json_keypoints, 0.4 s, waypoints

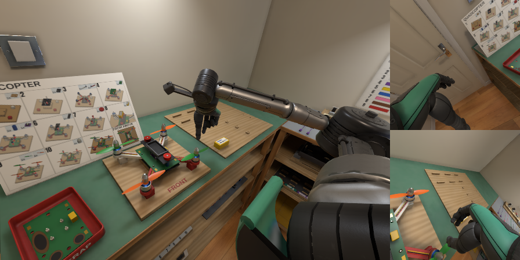R 430 -443 994, -1 1 -100, 48 -88 -1, 32, tips 15 23 125, 24 70 125, 7 70 125, -10 40 66, -21 39 60. L 432 286 1086, 1 0 -100, -100 1 -1, 96, tips 15 12 123, 21 -106 124, 4 -106 125, -13 -107 122, -28 -104 102. Base. Head -46 26. Camera 129 -66 1301, 56 -64 -53, -71 -70 10
{"right": {"points": [431.2, -444.3, 1114.3, 417.3, -420.6, 994.7, 442.3, -466.0, 994.0], "thumb": [14.9, 23.5, 124.5], "index": [23.8, 70.5, 125.3], "middle": [6.6, 70.1, 125.4], "ring": [-10.0, 40.3, 65.9], "little": [-21.5, 38.8, 59.6]}, "left": {"points": [430.7, 285.9, 1205.7, 373.9, 286.6, 1085.1, 489.9, 285.8, 1086.3], "thumb": [15.1, 12.0, 123.1], "index": [21.1, -105.7, 124.2], "middle": [4.0, -106.2, 125.3], "ring": [-12.5, -106.9, 121.5], "little": [-28.1, -104.4, 102.2]}, "base": [0.0, 0.0, 0.000], "head": [-0.798, 0.455]}

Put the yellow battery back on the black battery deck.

{"right": {"points": [424.3, -519.2, 1095.9, 402.5, -504.4, 975.9, 446.1, -532.8, 975.8], "thumb": [14.1, 23.3, 124.7], "index": [24.3, 70.6, 125.3], "middle": [6.6, 70.1, 125.5], "ring": [-10.2, 40.1, 65.0], "little": [-20.6, 39.0, 60.1]}, "left": {"points": [430.5, 285.9, 1205.7, 373.8, 286.7, 1085.1, 489.8, 285.9, 1086.3]}, "base": [-0.1, 0.0, 0.000], "head": [-0.796, 0.455]}
